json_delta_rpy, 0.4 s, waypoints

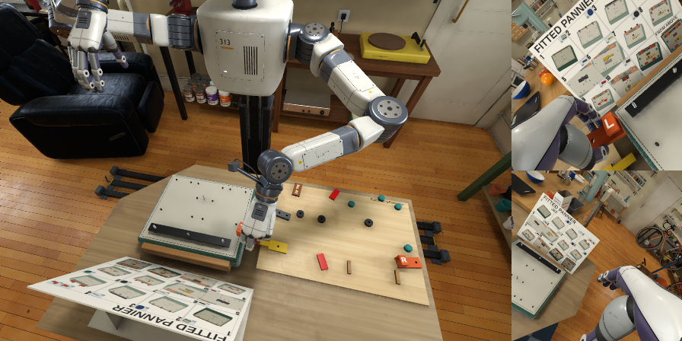R 408 -265 451, 0 0 -100, 100 0 0, 96, tips 15 -12 123, 21 106 124, 4 106 125, -13 107 122, -28 104 102. L 619 145 133, -1 -3 -100, -99 15 1, 26, tips 15 -26 124, 24 -67 125, 6 -67 125, -10 -42 56, -22 -42 51. Base. Camera 889 216 772, -61 -14 -78, -21 98 -1

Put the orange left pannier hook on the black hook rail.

{"right": {"position": {"x": -0.3, "y": -0.1, "z": -0.3}, "rotation": {"roll": 0.1, "pitch": 0.0, "yaw": 0.0}}, "left": {"position": {"x": 19.2, "y": -88.7, "z": -8.9}, "rotation": {"roll": -0.1, "pitch": 0.0, "yaw": 8.4}, "grip": 0.11, "thumb": {"thumb_x": 2.7, "thumb_y": -21.1, "thumb_z": -6.9}, "index": {"index_x": -2.1, "index_y": 11.0, "index_z": -3.0}, "middle": {"middle_x": 0.3, "middle_y": 9.1, "middle_z": -3.7}, "ring": {"ring_x": -0.2, "ring_y": -0.2, "ring_z": -0.1}, "little": {"little_x": 0.4, "little_y": 0.0, "little_z": -0.2}}, "base": {"forward": 0.0, "left": -0.1, "turn_left": 0.0}}
